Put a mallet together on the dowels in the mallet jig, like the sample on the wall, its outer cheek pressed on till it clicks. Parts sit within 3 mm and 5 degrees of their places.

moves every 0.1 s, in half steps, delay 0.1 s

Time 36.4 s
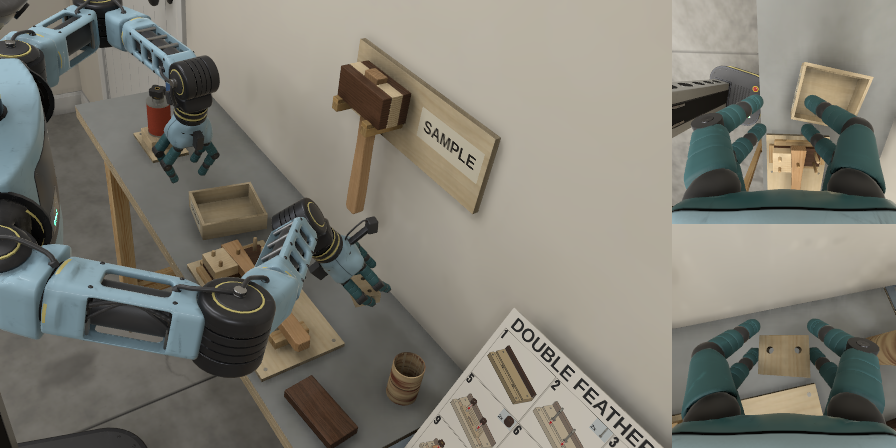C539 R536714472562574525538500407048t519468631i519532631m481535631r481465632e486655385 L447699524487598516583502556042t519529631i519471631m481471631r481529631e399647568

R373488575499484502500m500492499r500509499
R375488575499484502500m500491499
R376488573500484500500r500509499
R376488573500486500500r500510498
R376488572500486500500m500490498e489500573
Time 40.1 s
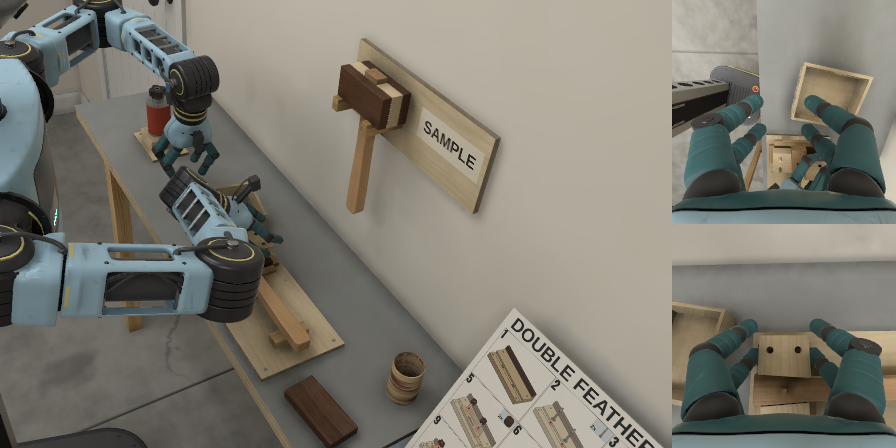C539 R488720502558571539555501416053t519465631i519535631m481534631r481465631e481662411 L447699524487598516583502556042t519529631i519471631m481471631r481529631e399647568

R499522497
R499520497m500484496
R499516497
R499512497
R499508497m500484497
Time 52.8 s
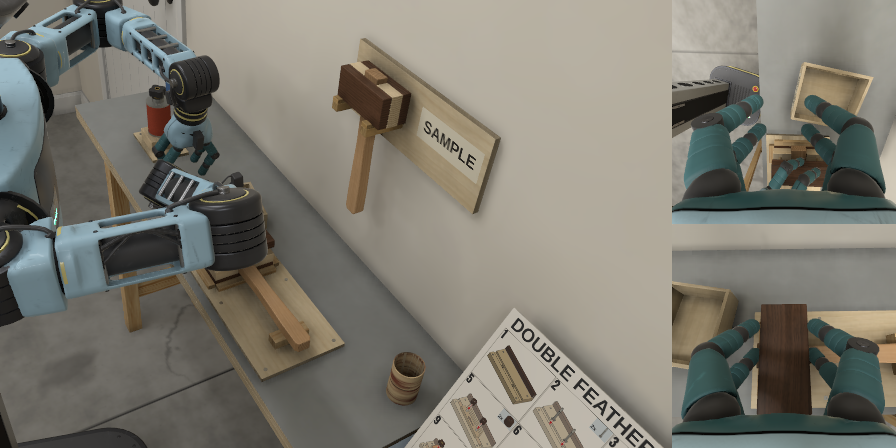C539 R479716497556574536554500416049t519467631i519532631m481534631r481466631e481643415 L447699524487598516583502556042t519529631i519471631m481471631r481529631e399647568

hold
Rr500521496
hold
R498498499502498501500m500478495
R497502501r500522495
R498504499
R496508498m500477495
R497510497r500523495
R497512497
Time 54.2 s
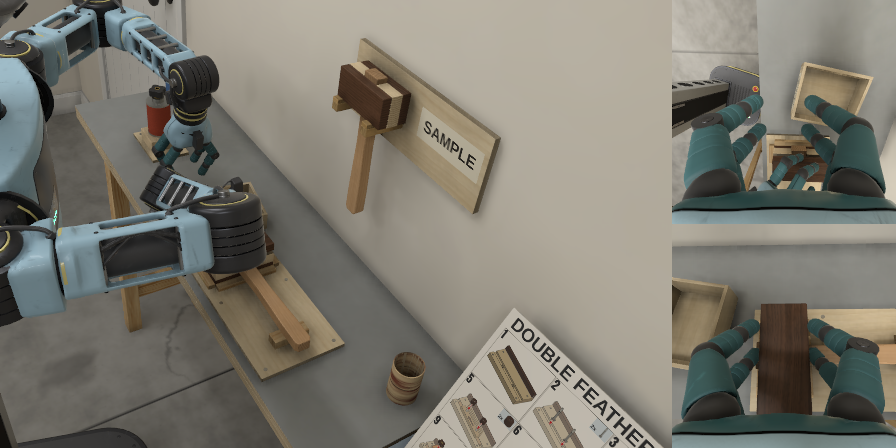C539 R479719497556574537555501416049t519467631i519532631m481534631r481466631e481645416 L447699524487598516583502556042t519529631i519471631m481471631r481529631e399647568

hold
Rr500525494
Rt500496500i500504500m500478495r500521495
Rt500490500i500511500m500486498r500514498
Rm500487498r500512498
Rm500489498r500511498
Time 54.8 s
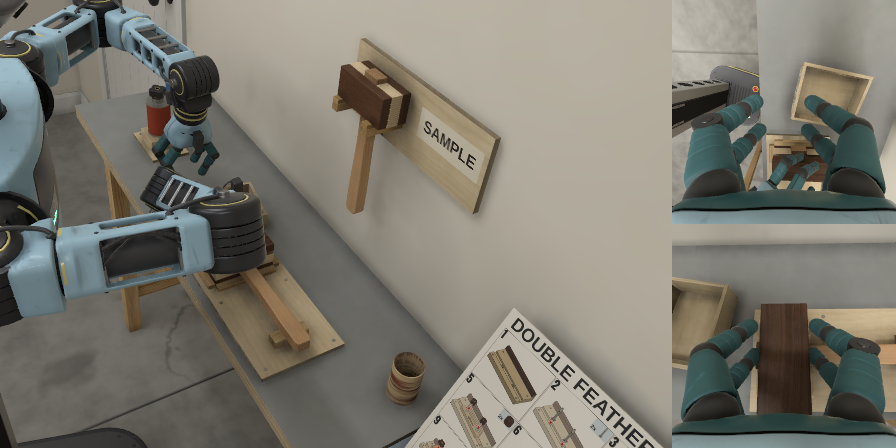C539 R479719497556574537555501416060t519461631i519538631m481534631r481466631e481645416 L447699524487598516583502556042t519529631i519471631m481471631r481529631e399647568

Rm500490499r500509499
Rt500499500m500492499r500508499
Rm500493499r500506499
Rm500495499r500505499
Rm500496500r500503500
Rm500498500r500502500
Rm500499500r500501500
Rm500501500r500499500
Rm500502500r500498500
Rm500503500r500497500
Rm500504500r500496500
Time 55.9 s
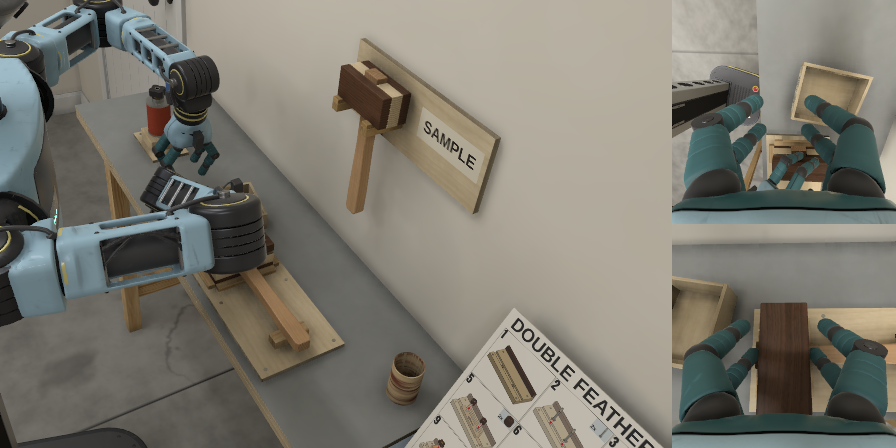C539 R479720497556574537555501416069t519457631i519543631m481537631r481463631e481645416 L447699524487598516583502556042t519529631i519471631m481471631r481529631e399647568

Rm500505500r500495500
Rm500505500r500495500
hold
hold
hold
R499484497t500510500i500491500m500490500r500510500
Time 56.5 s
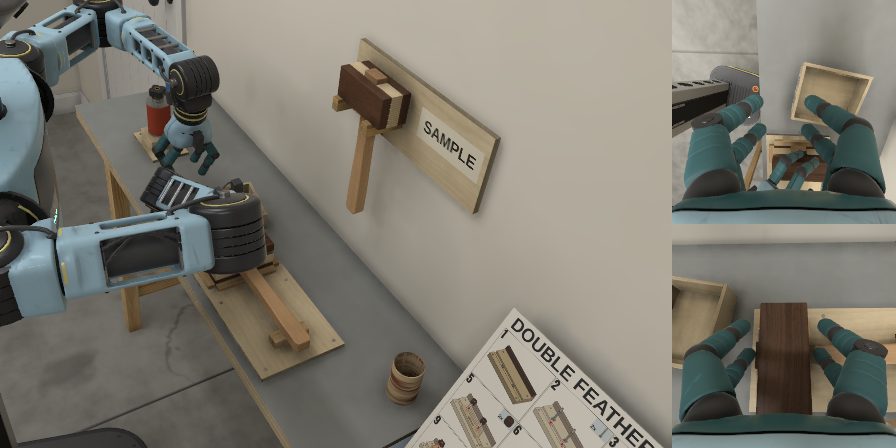C539 R479720497556574537555501416069t519457631i519543631m481543631r481457631e481645416 L447699524487598516583502556042t519529631i519471631m481471631r481529631e399647568

R499470497t500512500i500488500m500488500r500512500
R499462497t500512500i500488500m500488500r500512500
R498464499t500512500i500488500m500488500r500508500
R498476499t500511500i500488500m500501500r500499500
Rt500504499i500493499m500494499r500506499
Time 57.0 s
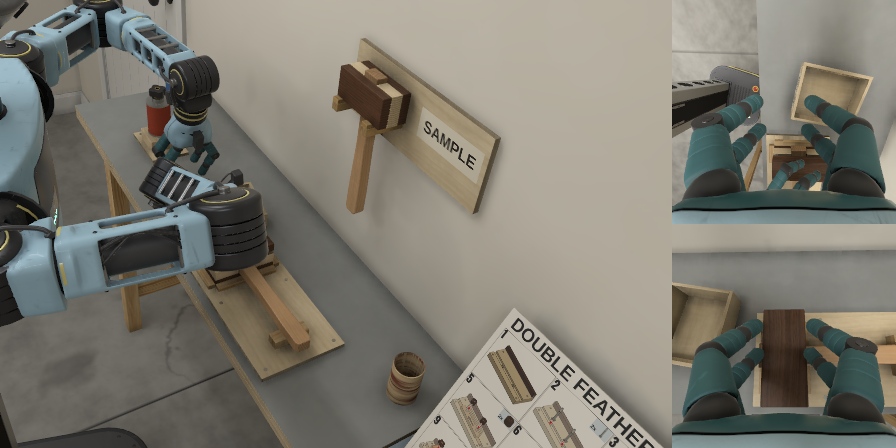C539 R479714497556574537555501416037t519475631i519528631m481529631r481469631e481642414 L447699524487598516583502556042t519529631i519471631m481471631r481529631e399647568

R501496498t500512496i500480494m500479494r500522494
Rt500502500i500496500m500495500r500511500
R499500497m500496501r500504501
R499502497t500502500i500496500m500496500r500503500
Rt500499501i500503501m500500501r500499501
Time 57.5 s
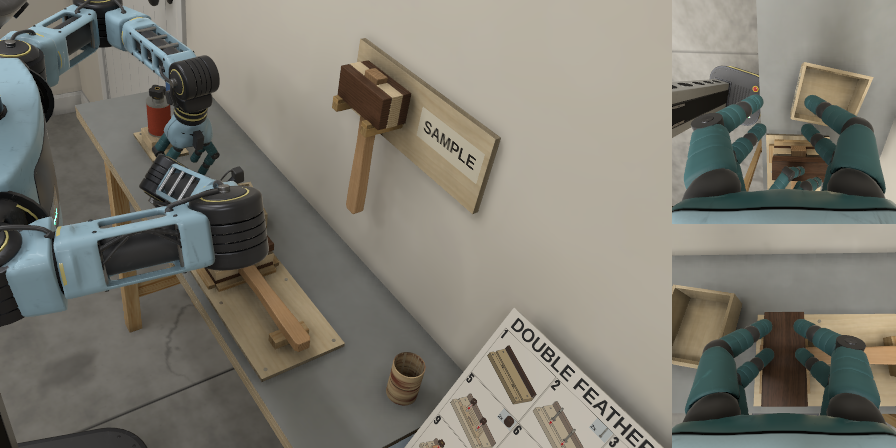C539 R479714497556574537555501416022t519480631i519518630m481521631r481480631e481642414 L447699524487598516583502556042t519529631i519471631m481471631r481529631e399647568

R499502497
R499506497r500498501
R499510497
R499514497
R499516497
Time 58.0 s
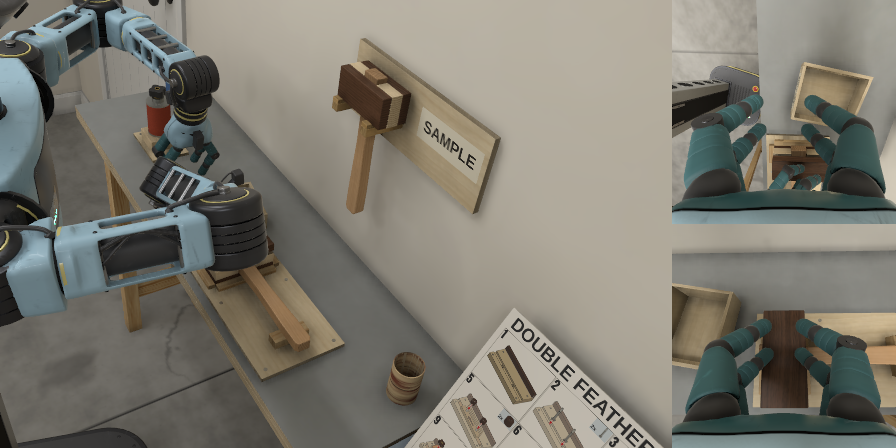C539 R479715497556574537555501416025t519479631i519520631m481521631r481480631e481643415 L447699524487598516583502556042t519529631i519471631m481471631r481529631e399647568

R497520497
R497524497
R499528497r500499501
R499530497
R499528497m500501501r500498501
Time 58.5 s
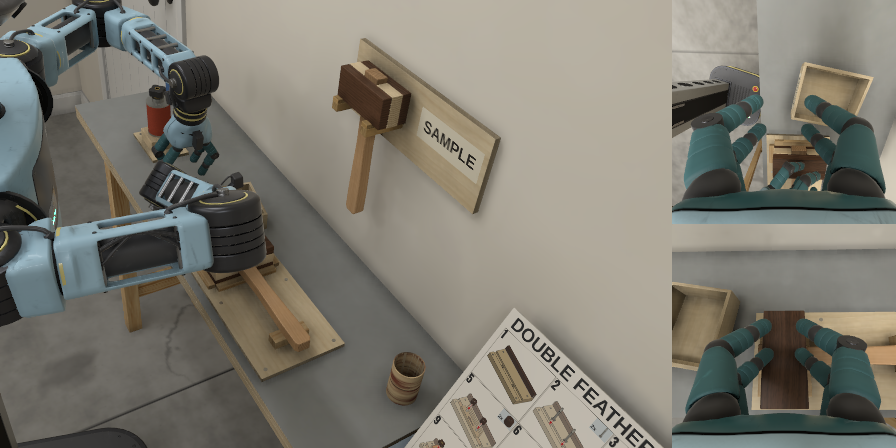C539 R479716497556574537555501416025t519479631i519520631m481521630r481480631e481644415 L447699524487598516583502556042t519529631i519471631m481471631r481529631e399647568

R499532497
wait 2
Rm500501502
hold
Rr500497502
Rm500501503
R499522497t500487500i500513500m500515502r500484502
R499506497t500476500i500525500m500531501r500468501e500494500 Le500502500
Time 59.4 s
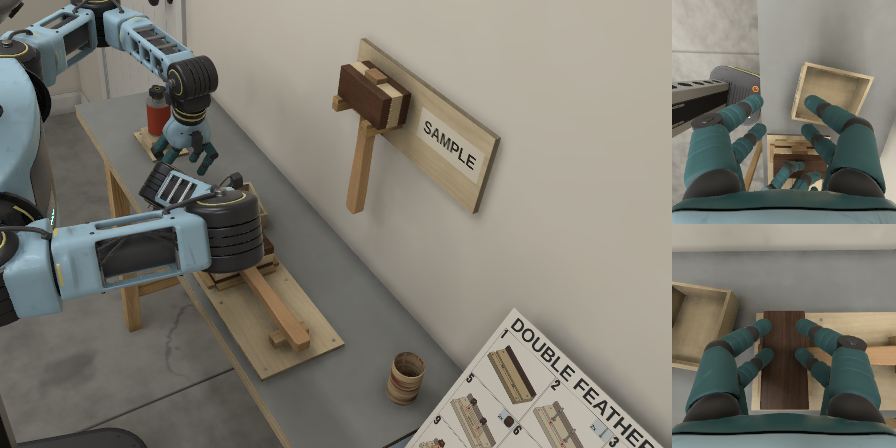C539 R479716497557573537555500416025t519479631i519521631m481520630r481479630e481644415 L447699524487598516583502556042t519529631i519471631m481471631r481529631e399647568

R497490497t500475500i500526500m500540499r500459499
R497472497m500545498r500455497
R495452496m500525497r500481497
R486442487m500500499r500502500
R472440479m500490501r500511502
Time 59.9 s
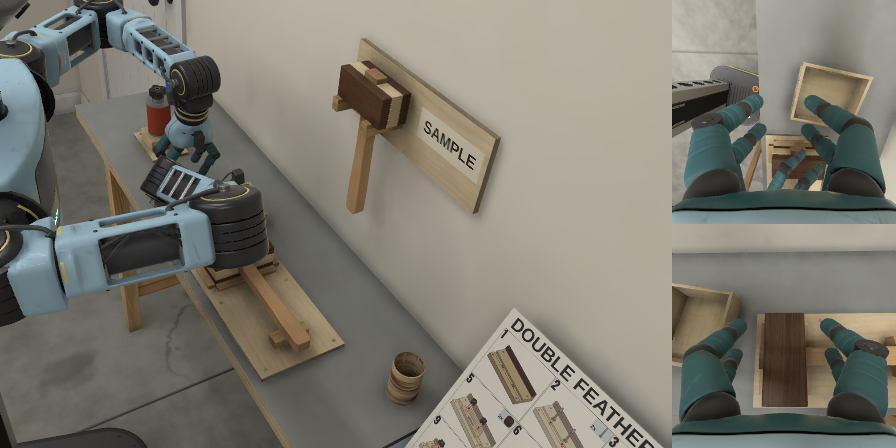C539 R479712497555574537555501416078t519453631i519547631m481560629r481440629e481640414 L447699524487598516583502556042t519529631i519471631m481471631r481529631e399647568

R459434470m500489502r500510502
R445432461
R436430456r500503500
R438436457
R448446463m500499500
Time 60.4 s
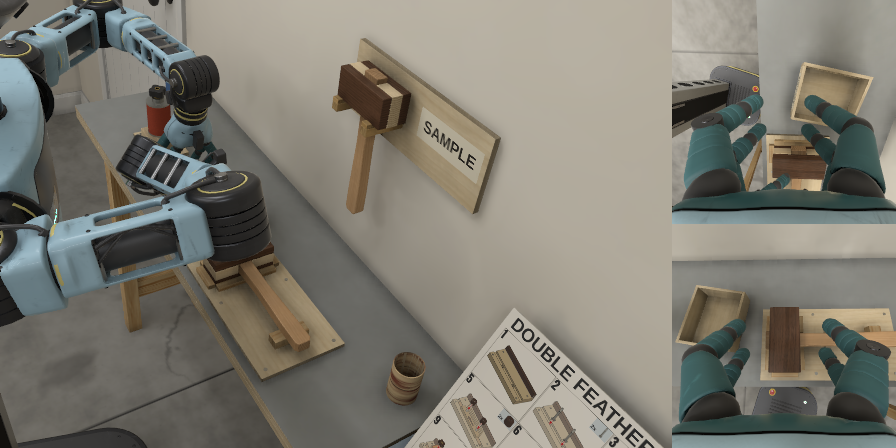C539 R469699490556574538555501417079t519452631i519548631m481549631r481451631e481633411 L447699524487598516583502556042t519529631i519471631m481471631r481529631e399647568

R463462474
R478478484
hold
hold
hold
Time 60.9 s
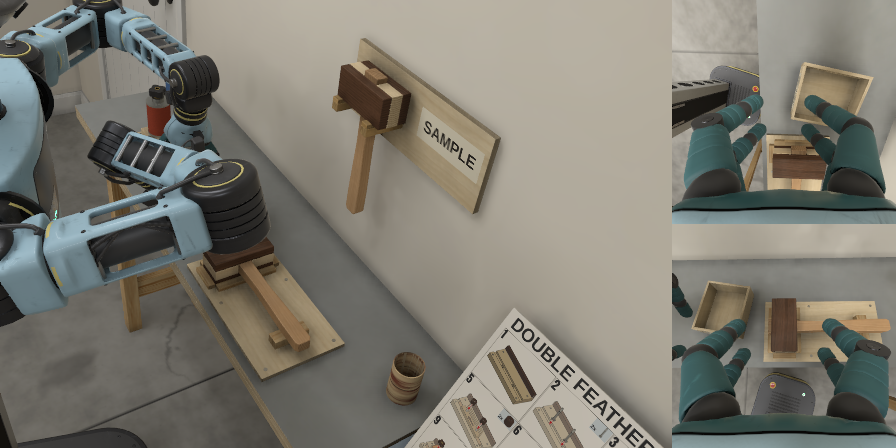C539 R464693487556574537555501416079t519452631i519548631m481548631r481452631e481630411 L447699524487598516583502556042t519529631i519471631m481471631r481529631e399647568

hold
hold
hold
hold
hold
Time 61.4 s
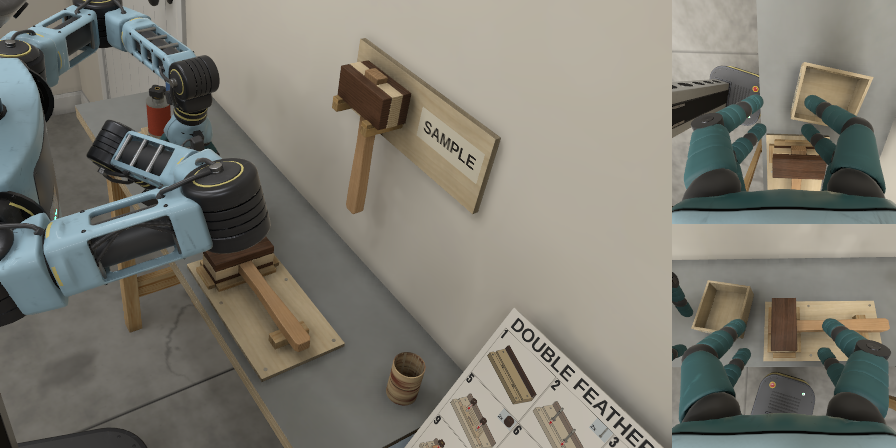C539 R464692486556574537555501416079t519452631i519548631m481548631r481452631e481630411 L447699524487598516583502556042t519529631i519471631m481471631r481529631e399647568

R499500497
hold
hold
hold
hold
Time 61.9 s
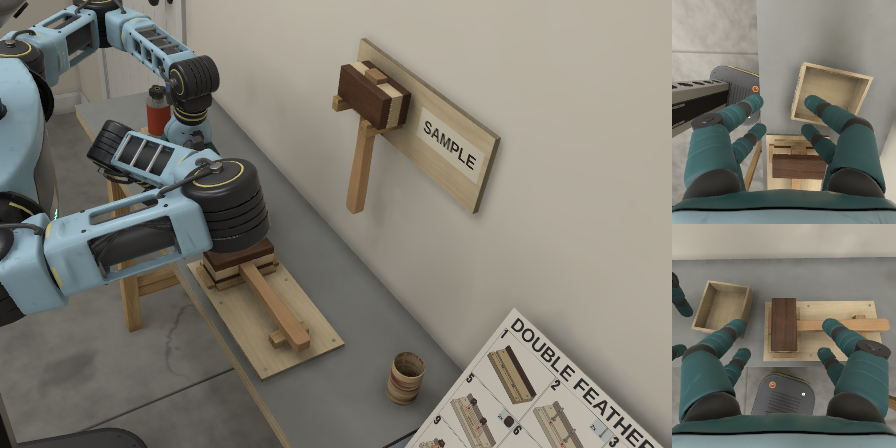C539 R464692486556574537555501416079t519452631i519548631m481548631r481452631e481630411 L447699524487598516583502556042t519529631i519471631m481471631r481529631e399647568

done
